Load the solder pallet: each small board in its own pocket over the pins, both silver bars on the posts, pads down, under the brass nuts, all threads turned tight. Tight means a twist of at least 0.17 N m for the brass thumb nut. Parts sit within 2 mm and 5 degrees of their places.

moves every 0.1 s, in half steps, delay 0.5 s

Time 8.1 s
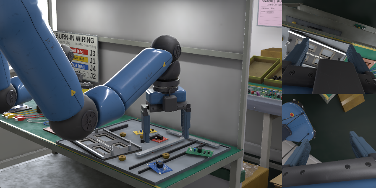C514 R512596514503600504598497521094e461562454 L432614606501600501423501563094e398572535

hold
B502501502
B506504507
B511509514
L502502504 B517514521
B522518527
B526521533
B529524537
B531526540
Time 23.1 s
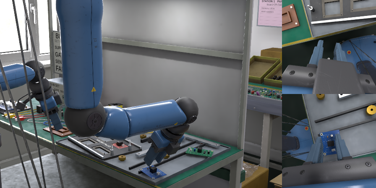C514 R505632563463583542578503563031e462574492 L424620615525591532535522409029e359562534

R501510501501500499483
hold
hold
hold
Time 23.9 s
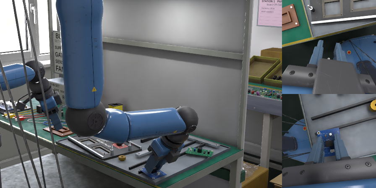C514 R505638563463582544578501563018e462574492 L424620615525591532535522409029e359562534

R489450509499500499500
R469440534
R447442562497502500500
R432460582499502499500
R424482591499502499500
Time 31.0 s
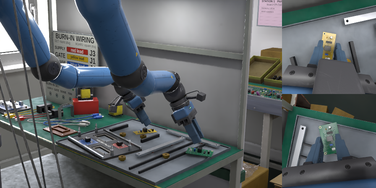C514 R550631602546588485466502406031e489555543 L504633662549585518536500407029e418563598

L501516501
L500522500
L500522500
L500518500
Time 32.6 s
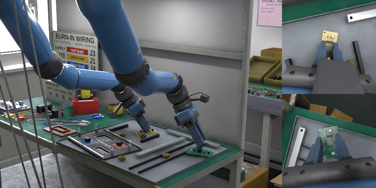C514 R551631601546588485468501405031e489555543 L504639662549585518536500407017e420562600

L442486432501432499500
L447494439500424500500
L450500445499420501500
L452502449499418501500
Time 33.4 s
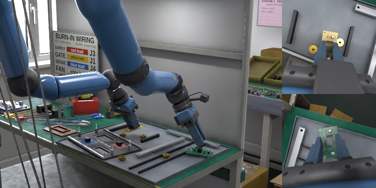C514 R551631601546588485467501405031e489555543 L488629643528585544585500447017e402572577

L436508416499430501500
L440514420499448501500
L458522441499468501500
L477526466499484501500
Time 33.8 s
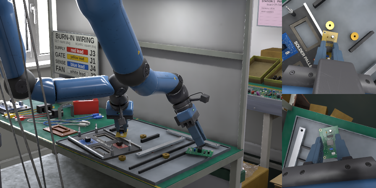C514 R551631602546588485468501405031e489555543 L477630630496585552600499510017e404572575

L489516485
hold
hold
R500510500506500500500 L501504499
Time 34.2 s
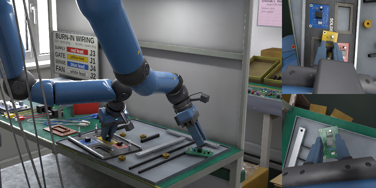C514 R551631601546588485468501405031e489555543 L464632614473585545584499554017e402573572

R500520500511500499500 L501508499
R500524500 L500508500
R500522500 L499508499
R500516500 L499510499
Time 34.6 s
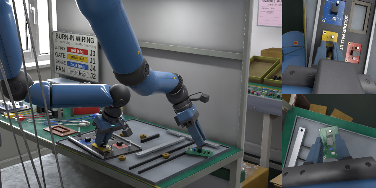C514 R551631601546588485468501405031e489555543 L461635611470585543582500557017e401573572

R500510500 L500510500
R500504500 L500508500500500500500
L499504499
L499504499
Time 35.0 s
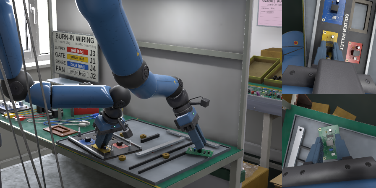C514 R551636602546588489467506406031e489556542 L462636611470585543582500557017e402573572

R500500500500500500483
hold
hold
hold
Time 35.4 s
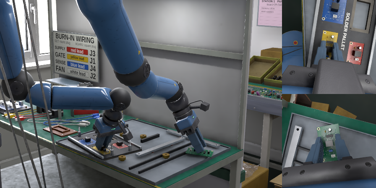C514 R551638602546588489467506406031e489555543 L462638611470585543582500557017e402573572

hold
hold
hold
R500498500500500500496
hold
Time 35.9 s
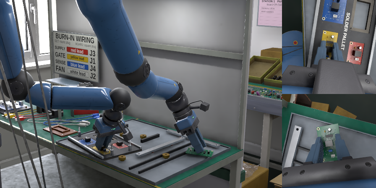C514 R551638602546588489467506406021e489555543 L462638610470585543582500557017e402573572

R500500500
hold
L500500500
hold
hold
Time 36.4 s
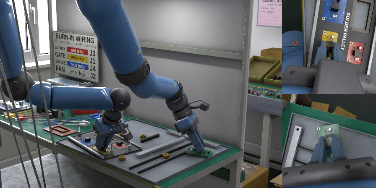C514 R551638601546588489467506406017e489555542 L462638610470585543582500557017e402573572

hold
L500500500500500500512
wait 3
R500498500 L500498500
R496478502504506501500 L499482499501500499500
R486456504510514501500 L494462497503500494500
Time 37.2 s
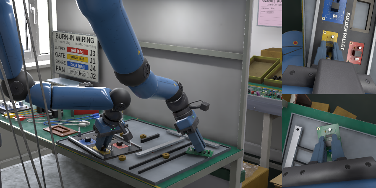C514 R551638602546588489467506406017e489555543 L462638610470585543582500557018e402573572

R454448518521532503500 L477450498506500481500
R418454534533552508500 L457446500509500465500
R405470541540566512500 L448456499506498454500
R409486542543576515500 L448472499500498449500
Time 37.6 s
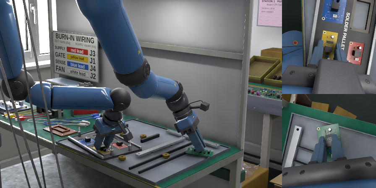C514 R551637602546588489467506406017e489556541 L462637611470585543582500557029e401573572

R421498537542582516500 L450484496493498451500
R434502532541582520500 L452488494485496454500
R442502529537582522500 L446488492477496460500
R448502526532580524500 L434488489474496469500
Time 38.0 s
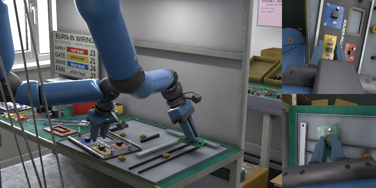C514 R536626608538592496435524428017e483560538 L454626610491588547579478557029e381574568

R450500523531580525500 L436488491479496479500
R449500521528582528500 L447490493488498487500
R447500523524586530500 L467494498494500495500
R450500525522586533500 L487498499
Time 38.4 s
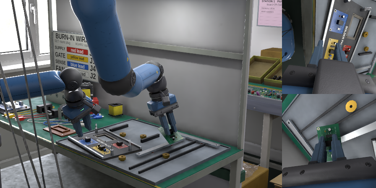C514 R520626616525597505404525489017e479561538 L443623609521591536566459563029e357568557

R450500525519586536500
R449500527516586536500
R446500524512586538500
R445498523509584541500
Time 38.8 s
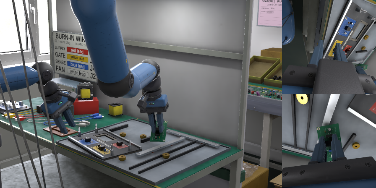C514 R509626621511598515415502552017e478562536 L431620607531591527560459569029e353562540

R440496525507584544500
R436498529504584547500
R430500534500582548500
R420500538497580548500
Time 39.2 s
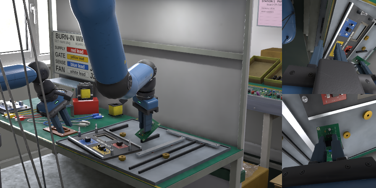C514 R497627627497597524468476591017e476562536 L431620608531591526560460569029e353562540

R412508542496574547500
R406524542494562543500
R424534534495546533500
R459538519497528519500
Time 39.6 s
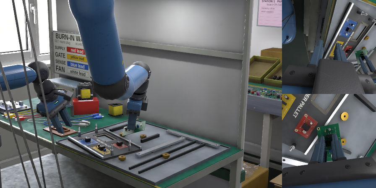C514 R485626632484593533529473592017e474563536 L431620607531591527560460569029e353562540

R486530506498512509500
R497512500
hold
hold
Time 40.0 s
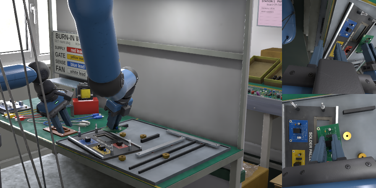C514 R466630641472587540576494564017e470560541 L431620607531591527560460569029e353562540

hold
hold
hold
R501500501 L499500501
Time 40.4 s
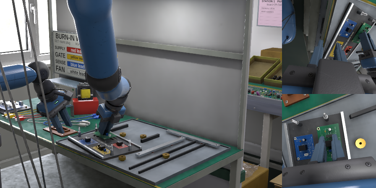C514 R462635643471586542582500557017e470559543 L431620607531591527560460569029e353562540

hold
L500500500
hold
hold
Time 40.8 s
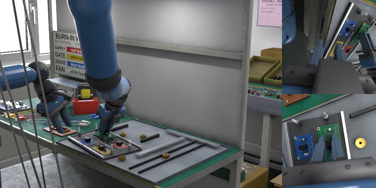C514 R462635642471586542582500558017e470559543 L431620607531591527560460569029e353562540

R499502501
R500506500500502500500
R500508500
R500510500
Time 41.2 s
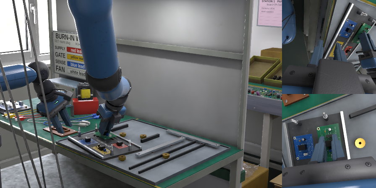C514 R462635643471586542582500558017e470559543 L431621608531591527560460569029e353562539

R500508500
R500506500
R500508500
R500506500
hold
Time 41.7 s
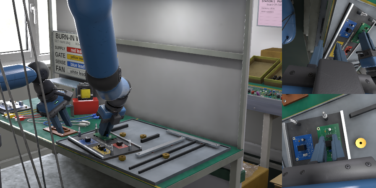C514 R462636643471586542582500557017e470558544 L431621608531591527560460569029e353562539

hold
R500502500500500500514
hold
hold
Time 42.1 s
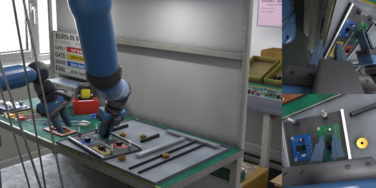C514 R462638643471586542582500557017e470558544 L431620608531591527560460569029e353562539

hold
hold
hold
R501486499 L505490510
R506464500 L514470526
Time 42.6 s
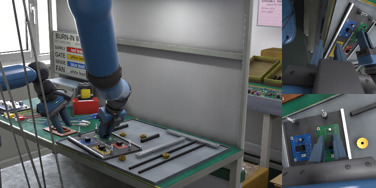C514 R462638643471586542582500557031e470558545 L431621608531591527560460569029e353562539

R524444500 L528450547501498499500
R551428497500498500500 L539434567501496499500
R573424496501496501500 L544426580501494499500
R585428495501496501500 L547422585503492497500
R590432495500496500500 L549422587503490497500
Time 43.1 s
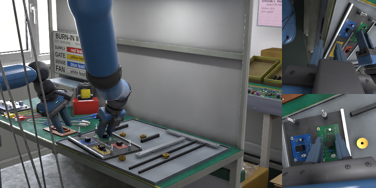C514 R462636643471586542582500557031e470559543 L432619609531591526560460569029e356563540

R593434495500494500500 L546420587503490497500
R592434496501494501500 L544422585505490497500
R590436495501494501500 L546422584505488497500
R592436493500492500500 L546422584504488496500
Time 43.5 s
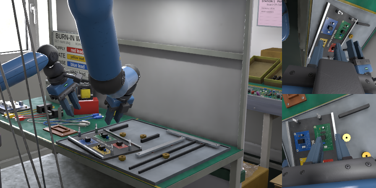C514 R475621642470586542581500558031e475560540 L440604624531591529557458571029e372571552

R595436493500492500500 L546422584504490496500
R593434495501494501500 L546422584504492498500
R592434493501494501500 L544422583503494500500
R592436493500494500500 L539434570501496499500
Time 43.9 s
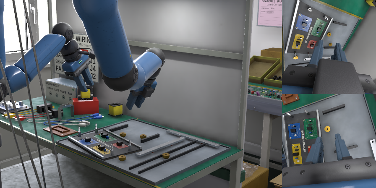C514 R495606641468585542579500562031e485556543 L451587644531589534550454573029e390574573

R592436493500496500500 L528450552
R592436493500496500500 L516470530
R589440494 L505486510503500500500
R575456494 L500496500
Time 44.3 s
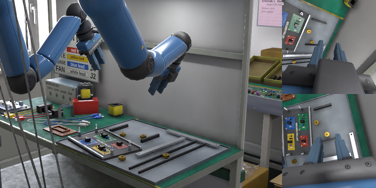C514 R516591639465584540575500566031e497548548 L461569662530587538544452576029e407568595

R552480496 L500500497501500499500
R530496497
R511500499500500500500
hold
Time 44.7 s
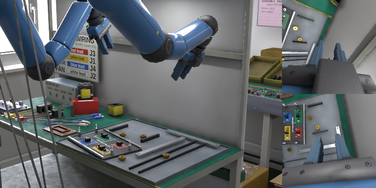C514 R537578638463584539573500568031e511533552 L466560673530587539543451576029e413563603

hold
hold
R499502499
R499508499e500510500 L500508500e501508501
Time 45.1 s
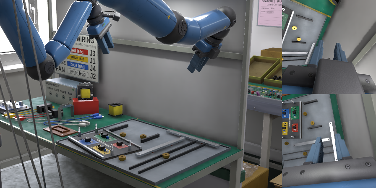C514 R547573637463584539573500569031e516526554 L466560672531587539543450576029e413564603

R499518499e500520500 L500518500e501520501
R500528500e500528500 L500528500e501528501
R500536500e500534500 L500534500e500536500
R500542500e500538500 L500544500e499540499
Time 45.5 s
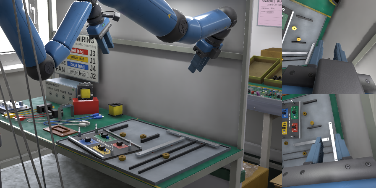C514 R547574637463584539573500569031e516526554 L466560672531587539543450576029e413564603

R500548500e500540500 L499548499e497542495
R500546500e500538500 L499546499e497542497
R499540499e500540500 L500540500e500540500
R499536499e500540500 L500536500e501538501
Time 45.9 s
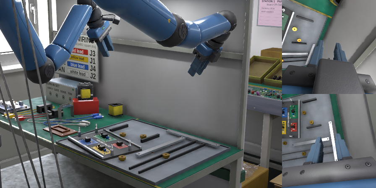C514 R547579637463584539573500569031e516532554 L466565672531587539543451576029e413570603

R500536500e500538500 L500534500e501538501
R500538500e501538501 L500538500e501540501
R500540500e500540500 L500540500e500540500
R500538500e500540500 L499538499e500540500
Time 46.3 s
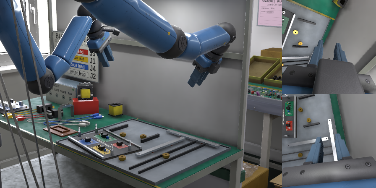C514 R547589637463584539573500569031e516541554 L466576672531587539543451576029e412579602

R499540499e500540500 L499538499e500540500
R499538499e500540500 L500538500e500540500
R500536500e500538500 L500538500e501538501
R500538500e500538500 L500538500e500540500
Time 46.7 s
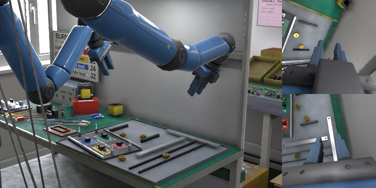C514 R547598637463584539573500569031e516550554 L466584672531587539543451576029e412588602

R500538500e500538500 L500538500e501538501
R500538500e500538500 L499538499e500540500
R500538500e500540500 L499538499e500540500
R499538499e500540500 L500538500e501540501
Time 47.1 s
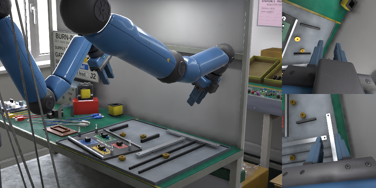C514 R547607637463584539573500569031e516558554 L466593672531587539543450576029e412597602

R499536499e500540500 L500536500e501538501
R500538500e500538500 L501536499e501538501
R500540500e500538500 L501540499e500540500
R500538500e500540500 L499540499e500540500
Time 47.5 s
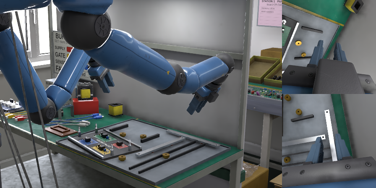C514 R547615637463584539573500569031e516567554 L466602672531587539543451576029e412605602

R500536500e500540500 L499538499e501540501
R499534499e500540500 L500532500e503538505
R499526499e500538500 L500524500e505534507
R500516500e500526500 L500516500e503522505
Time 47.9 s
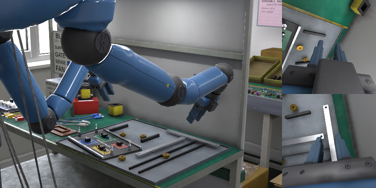C514 R547624637463584539573500569031e516576554 L466610672531587539543450576029e412614602

R500506500 L499508499
L499502499
hold
hold
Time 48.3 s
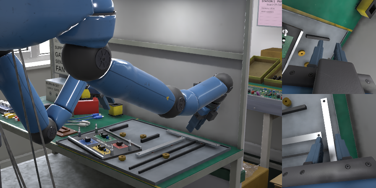C514 R547632637463584539573500569031e516585554 L466618672531587539543450576029e413622603

hold
R500508500
R500514500
R500516500
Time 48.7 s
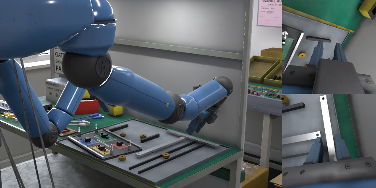C514 R547633637463584539573500569031e516586554 L466620672531587540543450576029e413624603

R500518500
R499516499
R499512499
R500510500
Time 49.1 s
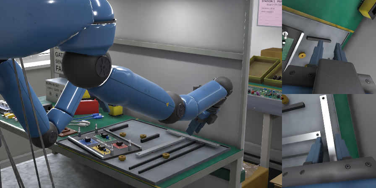C514 R547635637463584539573500569031e516586554 L466620672531587539543450576029e413624603

R500508500
hold
hold
R500498500500500500481
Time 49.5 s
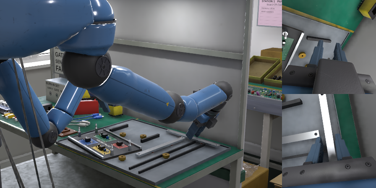C514 R547638637463584539573500569031e516586554 L466620672531587539543450576029e413624603

hold
hold
hold
hold
